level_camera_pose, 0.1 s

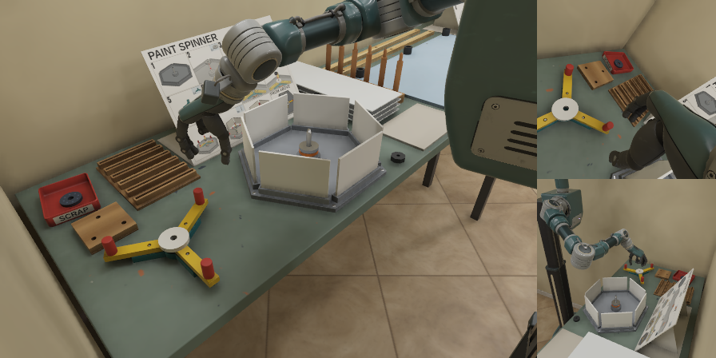R -136 379 590, 0 100 -1, -92 1 39, 57, tips 15 6 124, 21 79 125, 4 79 125, -10 43 56, -16 37 85. Base. Camera 529, -3 60 80, 100 5 0
R466595397500600499408501539057t500500500i500500500m500500500r500500500l500500500 B500500500

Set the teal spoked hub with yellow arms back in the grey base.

R456595389500600498406500533057l501501504
